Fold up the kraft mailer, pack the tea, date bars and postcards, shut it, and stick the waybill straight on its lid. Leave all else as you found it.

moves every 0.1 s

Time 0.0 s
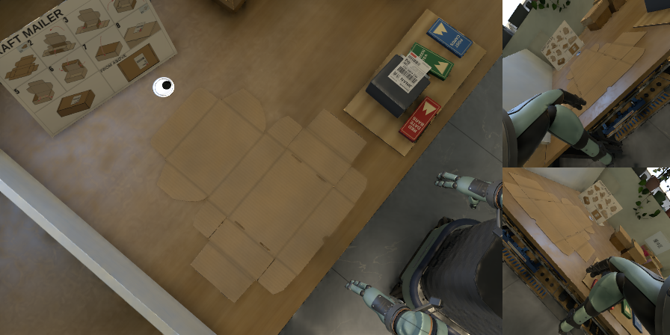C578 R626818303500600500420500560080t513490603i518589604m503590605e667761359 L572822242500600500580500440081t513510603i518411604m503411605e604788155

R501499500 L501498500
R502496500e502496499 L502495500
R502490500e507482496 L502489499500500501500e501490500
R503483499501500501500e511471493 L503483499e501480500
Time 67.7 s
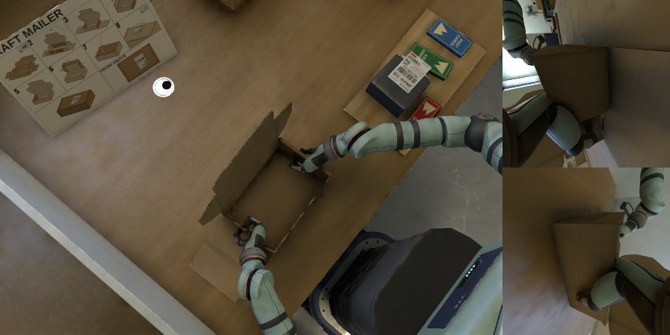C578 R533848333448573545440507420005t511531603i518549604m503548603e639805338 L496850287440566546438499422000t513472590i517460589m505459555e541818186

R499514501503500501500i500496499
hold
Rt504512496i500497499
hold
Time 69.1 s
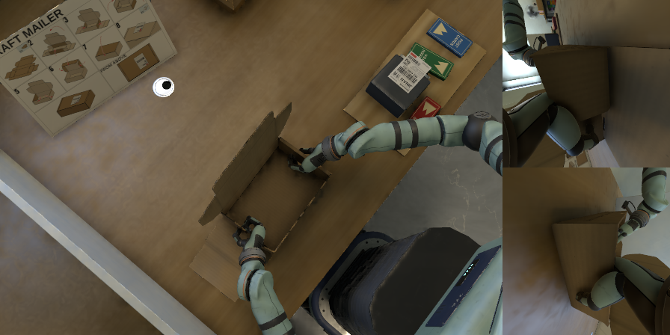C578 R533848334451574546440509420005t511531603i517549604m504549604e639805338 L496849287440565547438500422003t513474590i517459590m505459556e541818186

Rt502512496 Lt500505500i499493501m500501501
Ri500494498 Lt500510499i498485501
Lt500511500i498486501m500502503
Lt500509500m500503505
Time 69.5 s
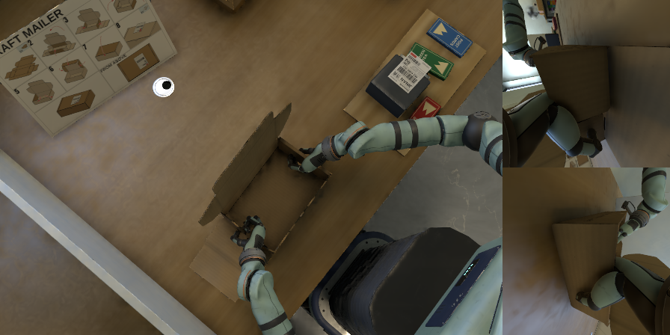C578 R533848334451574545440509420005t511531603i517549604m504549604e639805338 L496849287440564548438500422015t513482590i515449591m505460557e541818185

L502499499500500500500t501507500i499494500e503502501
L505492496496500495500t500505500m500501503e499500501
L509482492493499489500t499506499i499495500
R501499500 L509477491490498486500t499501500m500500501
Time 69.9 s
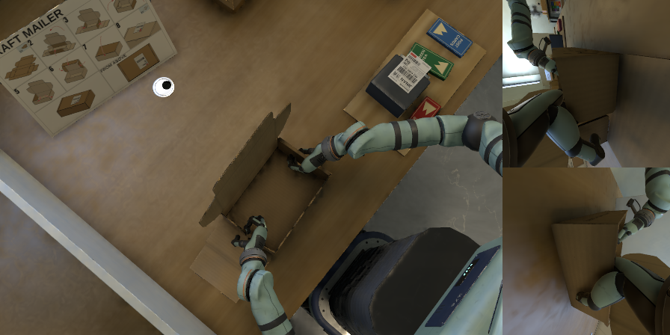C578 R533848333450574545440509420005t511531603i517549604m504549604e639805338 L498846285446572543438501421027t513491591i514440591m505463562e540818185

L507476491489499486500i499495500
Rt501509498i500496499 L504475490489500486500t500497500
Rt501507498i500497499m500498499 L502474489489500485500t500498500i499495500
L499475487489500486500
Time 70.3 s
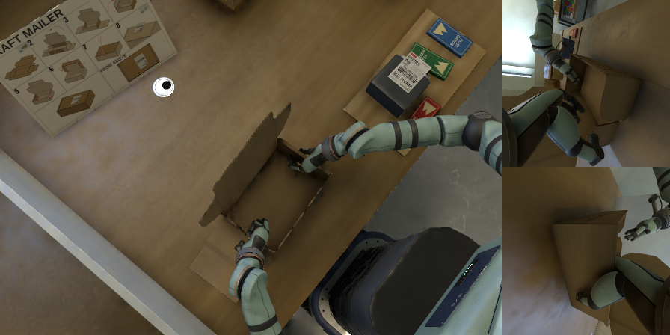C578 R533848333450574545440509420005t510531604i517549604m504549605e639805338 L501835280463588530439501420028t513489591i513434591m505463562e529811185

R502499501 L496477487490500488500i500498500e475480503
R510499505i500496499m500497499 L497485492494500492500
R519499510
R524499513500501500500
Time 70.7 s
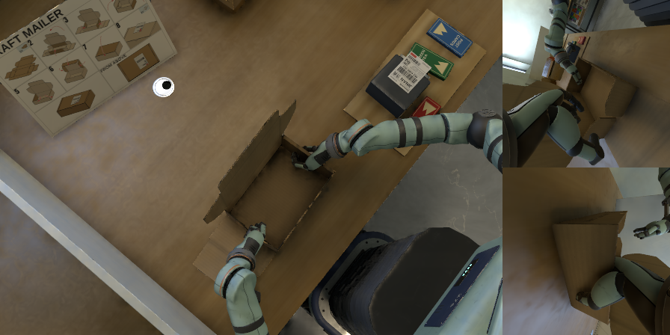C578 R535848335451574545440509420006t510531604i517550604m504549605e643804340 L500830276473594521440501420029t513489591i513432591m505463562e522806185

R526499514t501509497i500494498m500496498 L502499501500499499500
R526499514t501507498i500495499 L507499504500493497500
R525499514500501501500t501509497i500494498e523494504 L513499507500486494500
R525499514t501510497e523494503 L514500508500483493500
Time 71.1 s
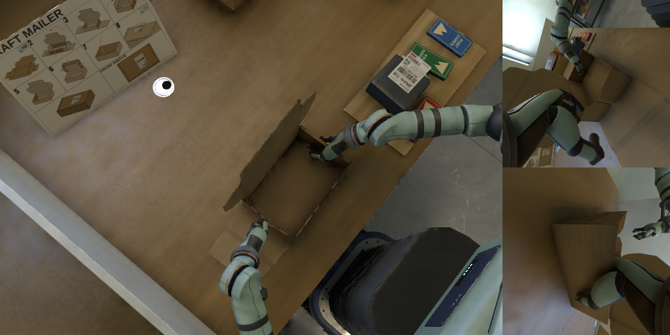C578 R548848342451574546439509422005t511531604i518549605m504549604e654801342 L503830278476595519449504414029t513489591i513432591m505463562e524807186

R525499514501501500500t501509497m500497499 L513501507500483493500
R525499514i499496498 L512502506501483493500
R525499514t500510497i499495498 L510504505501483494500
R523499512500501500500t500511496i499493497m500496498 L509505503501483494500
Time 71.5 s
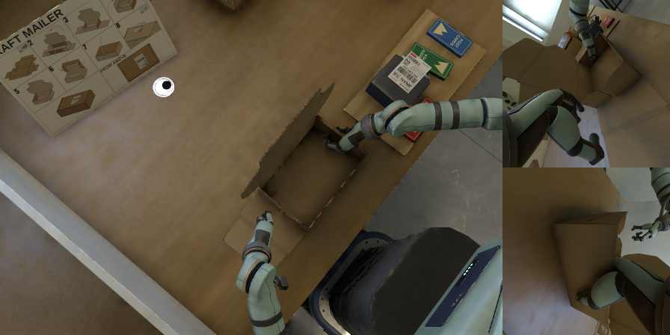C578 R559848349452574547438509422005t510531604i517549604m504549605e664796345 L508831281482597513474509404029t513489591i513432591m505463562e529811187

R519499510t501512496 L508506502501482494500e519513504
R511503506t501509497i500494498 L506508501501482495500e521514505
R504507502t500507498i500496499m500497499 L504511500501483496500e522513503
R502507500t501509497i500495498 L502515498501483497500
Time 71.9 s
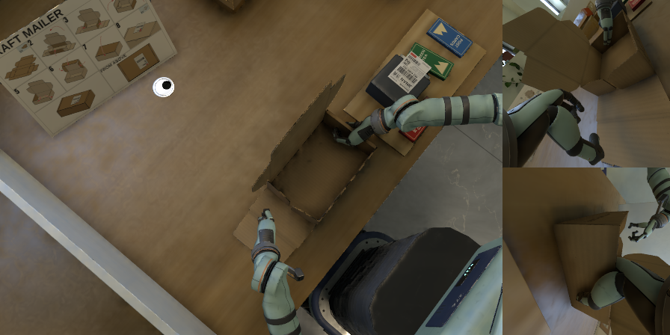C578 R564848352452574548437509423005t509531604i517549604m504549604e668794346 L511836282487599511502511401029t513489591i513432591m505463562e538817189

Rt504512496 L499520496501484498500
Rt505513496i500494498 L492525490500488500500
L486528484500491501500
L485524484500494501500
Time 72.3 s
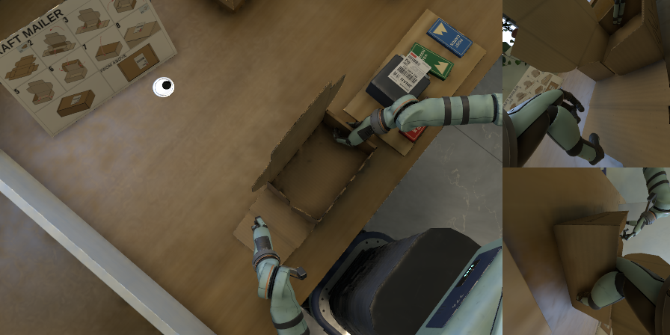C578 R564848352453574547437509423005t509531604i517549604m504549604e668794346 L507847277487599509522512403029t513489591i513432591m505463562e546820186

L488518487500496501500
L493510492
L497504497500499501500
hold
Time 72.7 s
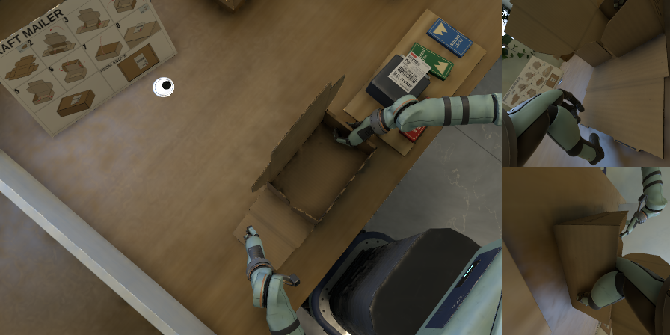C578 R564848352453574548437509423005t509531604i517549604m504549605e668794346 L503853273486599509525512404029t513489591i513432591m505463562e547820183

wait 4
L501498501
hold
hold
hold
L500506499
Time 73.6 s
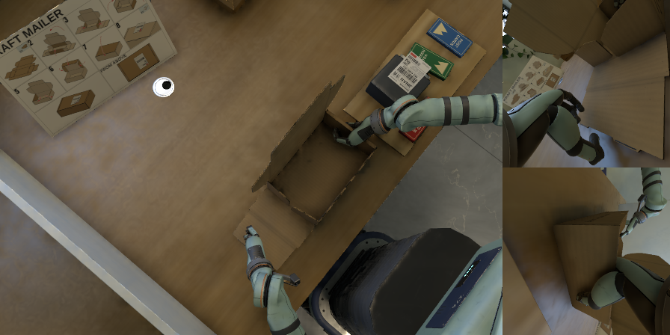C578 R564848352453574548437509423005t509531604i517549604m504549605e668794346 L503853273485599509526512404029t513489591i513432591m505463562e547820183

L501512499500499500500
L503508502
L505502506501500500500
L505501506503500498500t500501500
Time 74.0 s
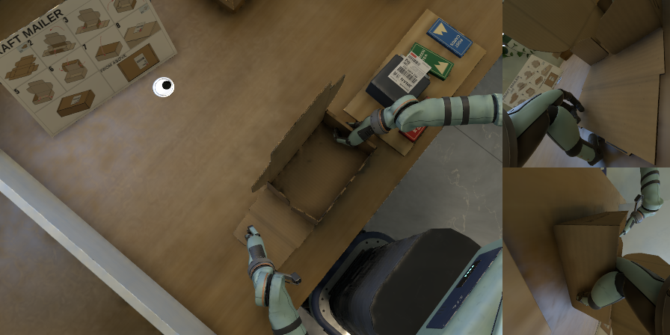C578 R564848352453574548437509423005t509531604i517549604m504549605e668794346 L505856274486599510526513404028t511488591i513432591m505463562e548821183

L504500504506500495500
L502497502510500492500
L501494501513500489500t505500500
L501490501515500488500
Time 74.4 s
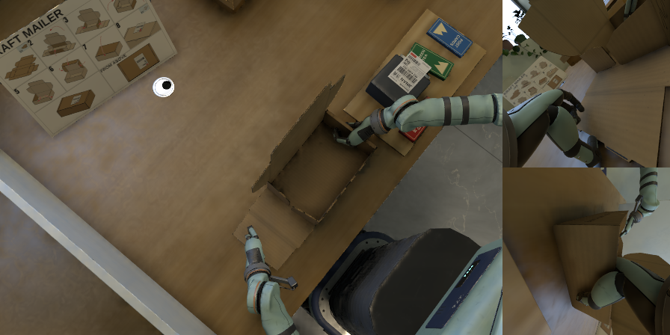C578 R564848352453574548437509423005t509531604i517549604m504549605e668794346 L505854275499597525529524407030t509490591i513432591m505463562e547820180

L501486502515500489500t506499499e498497490
L502483503515500489500t507499499
L504482504514500489500
L506479507510502493500t506499499
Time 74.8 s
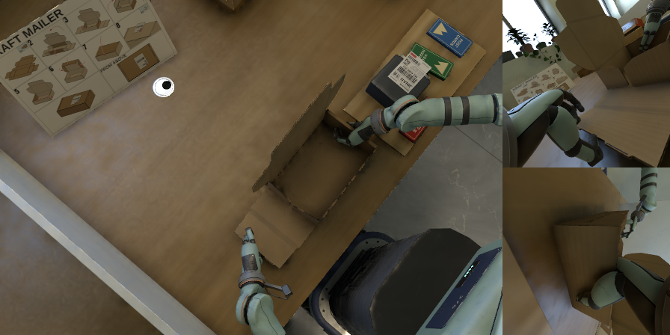C578 R564849352453574548437510423005t509530604i517548604m504548604e668794346 L506847276514589544533538413029t512489591i513432591m505463562e545818175

L510476511505505498500
L515474516499507504500t506499499
L518474520495509509500
L521474523495511511500e487498518
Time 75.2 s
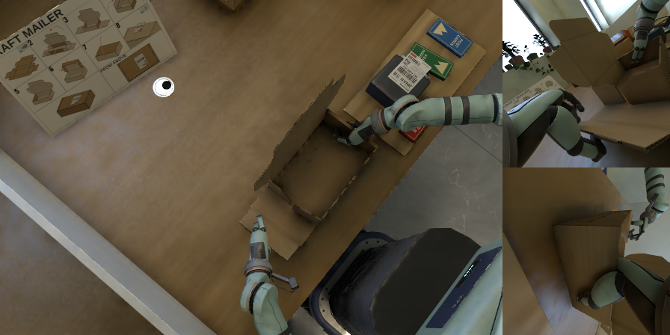C578 R564849352453574548437509423005t509531604i517548604m504548604e668794346 L512837283512591540518537409028t517488590i513432591m505463562e540817178

L521474522495511510500t501501500e485497521
L521477522494512510500t500501500e482494524
L521481522493512509500t499501500e482492527
L523483524494511508500t498501500
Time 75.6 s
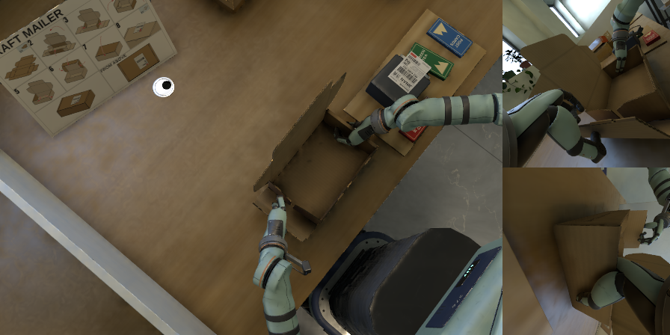C578 R564849352453574548437509423005t509530604i517548604m504548604e668794346 L521828292504595529497530405029t516489590i513432591m505463562e533814188

L525485526495510507500t498501500
L525489527497509505500t498501500
L524493527499507502500
L521496524501504500500t499500500
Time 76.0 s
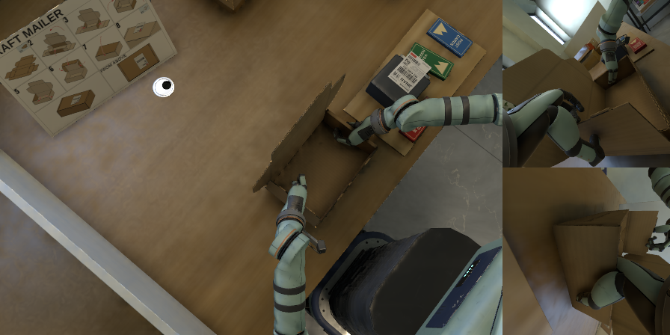C578 R564849352453574548437509423005t509530604i517548604m504548604e668794346 L532824304501597525483525405030t513490591i513432591m505463563e529812202

L516497519
L505493506500499500500t500498499m500501500e504501508
L493488492498496500500
L485485484496493500500
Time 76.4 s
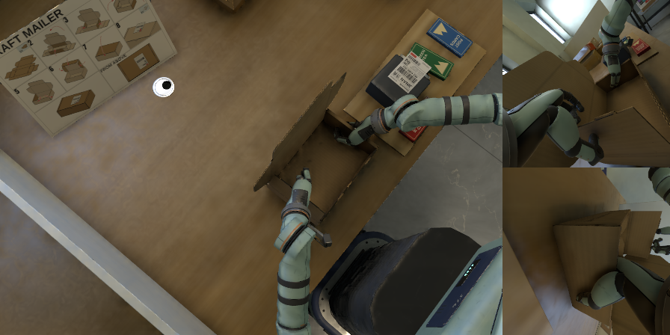C578 R564849352453574548437509423005t509531604i517548604m504548604e668794346 L533821306501597524485524404029t513489590i513432591m505463563e530811206

L481485481494490501500
L482488484494489501500
L486492488495490500500
L492496493497494500500
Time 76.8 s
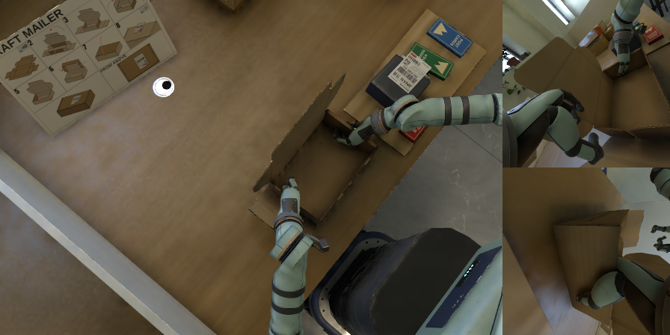C578 R564849352453574548437509423005t509530604i517548604m504548604e668794346 L525816298497599516500516401028t513488590i513432591m505464563e526809203

L496498497t500501500
L498499499499499500500
L500499500
hold
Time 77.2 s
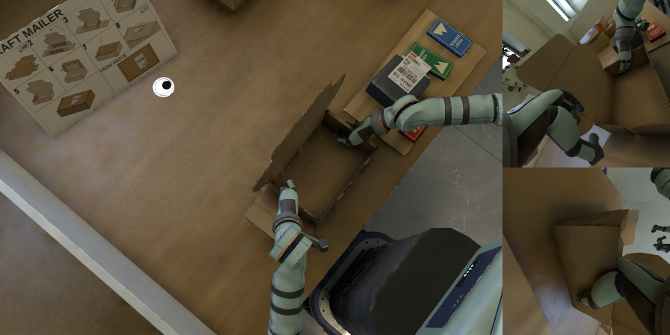C578 R564849352453574548437509423005t509530604i517548604m504548604e668794346 L524816297497599515502515401028t513489590i513432591m505464563e525808203

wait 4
L500500499
hold
hold
hold
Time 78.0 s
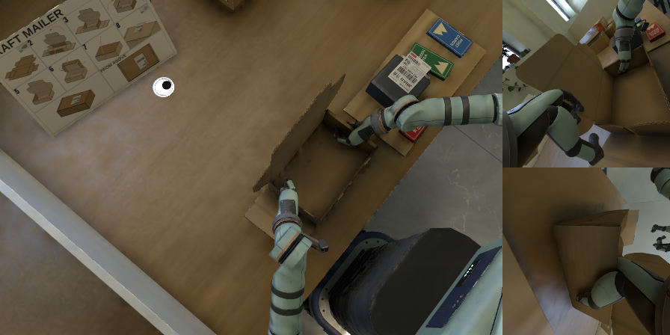C578 R564849352453574548437509423005t509530604i517548604m504548604e668794346 L524816297497599515502515401029t513489590i513432591m505464563e525808203

Le508506504
Le518513508
Le524516511
Le523513511
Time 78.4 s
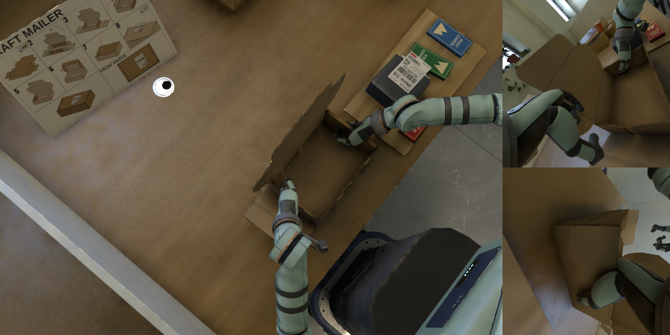C578 R564849352453574548437509423005t509530604i517548604m504548604e668794346 L524816297497599515502515401029t513489590i513432591m505464563e532813206

hold
hold
hold
hold
Lt501502504i500497505m500500504
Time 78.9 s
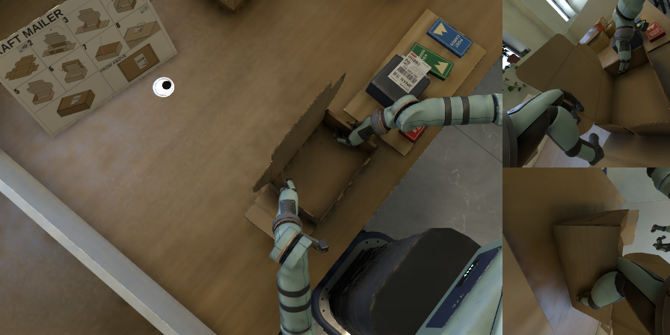C578 R564849352453574548437509423005t509530604i517548604m504548604e668794346 L524816297497599515502515401029t513489590i513432591m505464563e535814207

Lt502507510i501490511m499497519
Lt500514513i502483512m498478536
Lt500518509i504484507m498458536
Lt501514503i504492503m499451522
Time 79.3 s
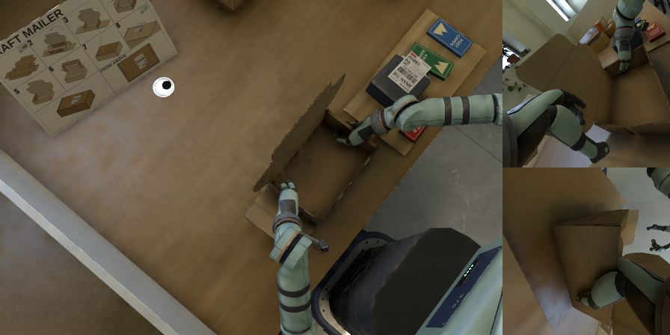C578 R564849352453574548437509423005t509531604i517548604m504548604e668794346 L524816297497599515502515401061t514503604i515414604m503445599e535814207

Lt499507500i503497500m500470506
Lt499503499m500484500
hold
L500499497500499500500
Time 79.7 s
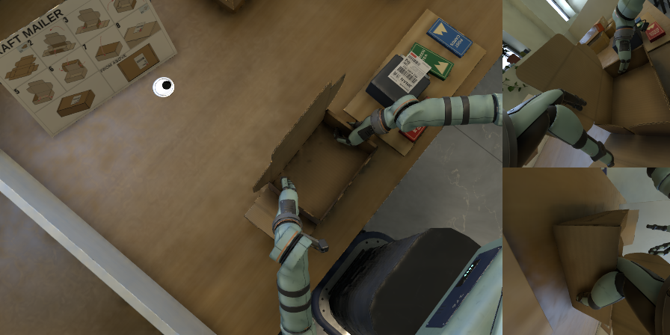C578 R564849352453574548437509423005t509531604i517548604m504548604e668794346 L524816297497599515502515401081t513510603i518412605m503412605e535814207

L498499485498495500500
L496499472496490501500t500497501i500502501m500503500e505506483
L492500464495486501500e507507479
L489500461494483500500t500495501i500503500
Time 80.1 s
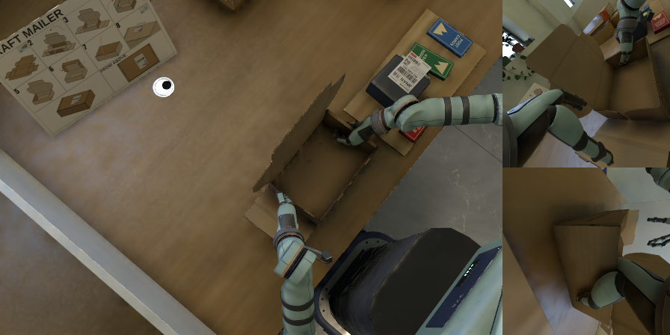C578 R564849352453574548437509423005t509530604i517548604m504548604e668794346 L522816286494599510516510402081t513508604i518414605m503413605e537817200

L486500462493482500500t500494501i500501500m501500500
L484501466494482500500t500487502i500505501m500503500
L481503471494482500500t500498500i500503500m500505500
L479508475494483499500t500499500i500504500
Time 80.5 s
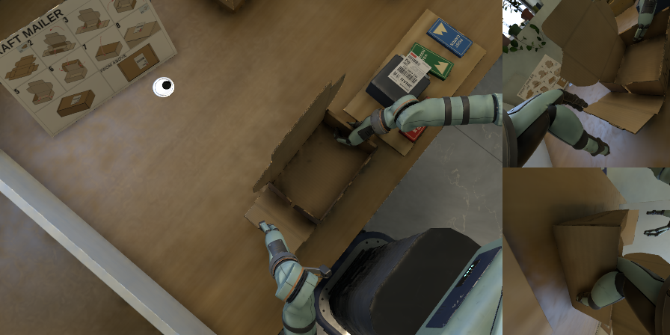C578 R564849352453574548437509423005t509530604i517548604m504548604e668794346 L516817272493600501539503408071t513500605i518417606m503415605e538817192

L477521482494483498500i500500499m500501500
L477534488495485498500t500492501i500504501m500502500
L485539495497491500500t500500499i500502500m500503500
L495539500t500499499i500504500m500505500
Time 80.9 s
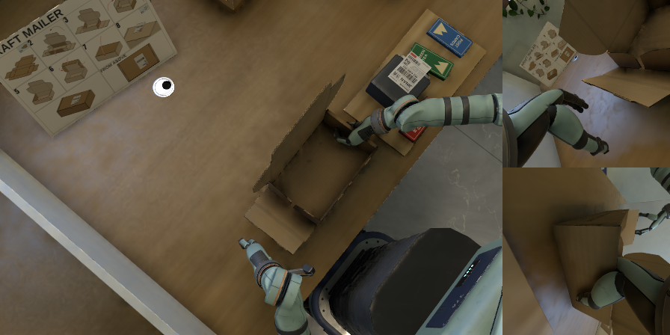C578 R564849352453574548437509423005t509530604i517548604m504548604e668794346 L506831264497600491560495420064t513497605i518422606m503419605e541818187

L501532504501501502500t500500499m500505500
L504522508501503503500t500496500m500502500
L510511514502506503500t500483500i500510500m500506500
L515501521502510504500t500497500i500503500m500504500
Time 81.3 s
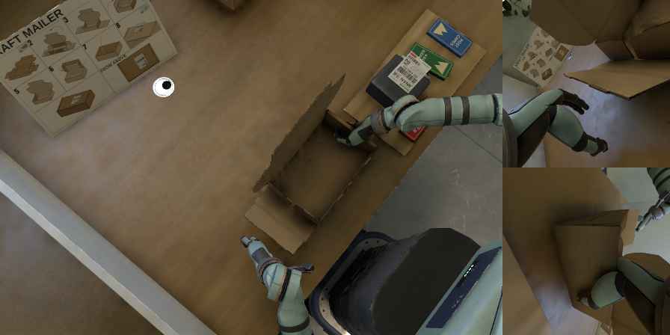C578 R564849352453574548437509423005t509530604i517548604m504548604e668794346 L507841267494600492557497418059t513496605i518424606m503423605e543819185

L516490523501512504500t500489499i500507500m500506499
L515483522501512503500t500504500i500500499m500503500
L513481519501513504500
L510482516502515505500t500503500i500501500m500502500
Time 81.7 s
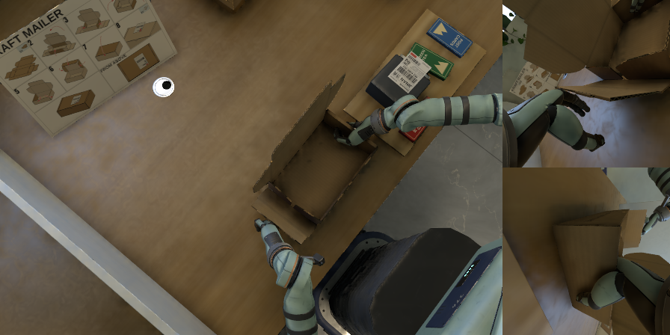C578 R564849352453574548437509423005t509530604i517548604m504548604e668794346 L514836278486599496540502408047t513490605i518430605m503429605e540818190

L507486513504516505500m500502500
L505490511505517504500t500498500i500503500m500503500
L505491511506517505500t500496500i500503500m500501500
L506492512507516505500t500485498i500510499m500505499
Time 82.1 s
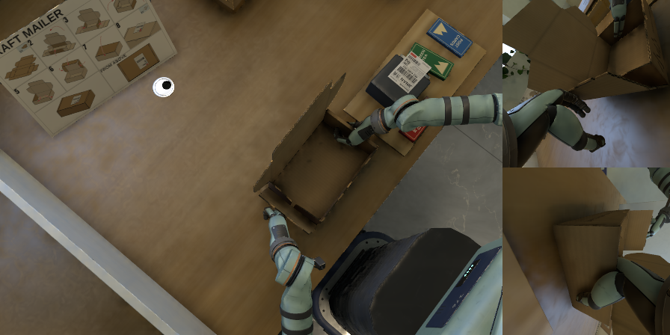C578 R564849352453574548437509423005t509530604i517548604m504548604e668794346 L516831284478597508514511402044t513489605i518433605m504432605e534815189

L507492512507516505500t502473493i500517497m500509498
L508493513508516504500t502473492i500518496m500511498
L508493514509516503500t499508502i500494501m500500501
L507494514509516502500t498516505i500490503m500498502
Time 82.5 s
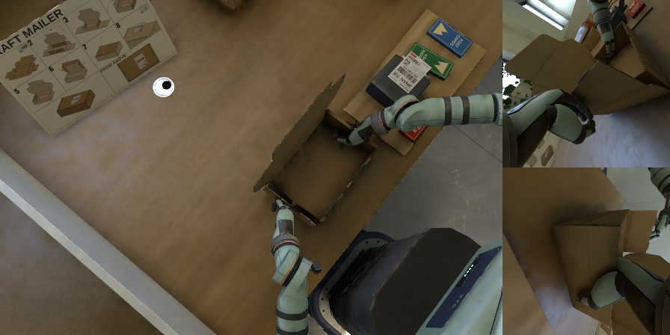C578 R564849352453574548437509423005t509530604i517548604m504548604e668794346 L519828290476594525489523403009t514466600i518448603m503441604e530812188

L507495513509516501500
L508496513510516500500m500499501
L508498513511516499500e492493500
L507500512510516498500e491493501
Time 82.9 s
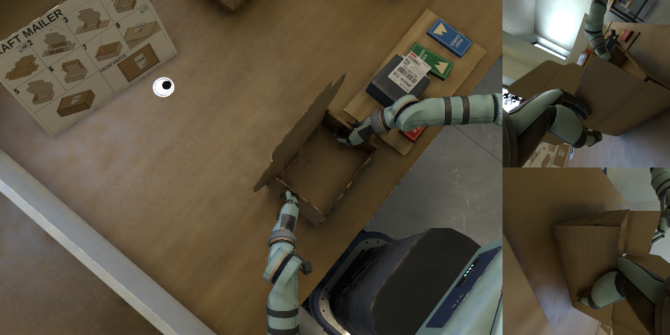C578 R564849352453574548437509423005t509530604i517548604m504548604e668794346 L522827296482589541469534412031t512482605i517439606m503438606e526809187

L507501512510516498500m500501500e488491504
L507503512509515498500
L505508513507514498500i501499500
L505513513505511498500
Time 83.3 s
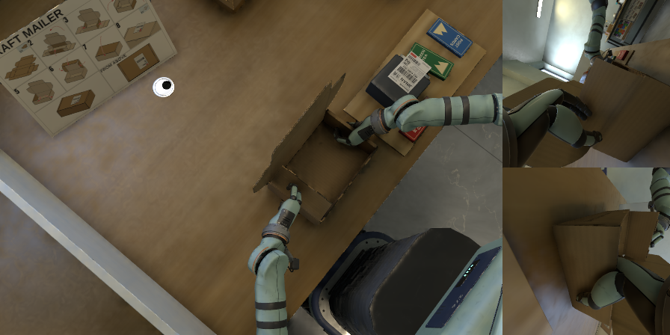C578 R564849352453574548437509423005t509530604i517548604m504548604e668794346 L526829302498582557449548429030t512483605i517442605m503439606e521806190

L505518511504505500500i501496500
L504523508503500504500i500496500
L503526504500497507500i500497500
L503526502498497509500
